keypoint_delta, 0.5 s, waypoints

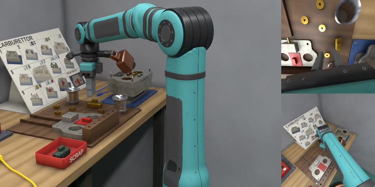R -188 463 1503, 0 100 -1, 17 1 99, 30. Camera 539, 0 30 95, 100 0 0

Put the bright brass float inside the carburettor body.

R506511547491501503506500500
